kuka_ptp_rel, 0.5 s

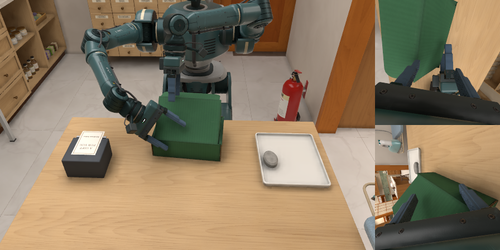R joints 105 24 -120 62 -10 55 -10, 605 -41 96, 5 81 -59, 29 -57 -77, 90. L joints 124 2 -106 68 -70 81 -31, 538 -39 206, 33 -2 -94, 94 -6 34, 74. Torso joints 279. Base. Camera 1361 76 742, -78 -7 -62, -8 100 -2

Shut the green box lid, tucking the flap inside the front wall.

L: PTP_REL {A1 6.38, A2 5.19, A3 1.29, A4 10.54, A5 2.52, A6 1.06, A7 4.70}
L: GRIP(48.1)
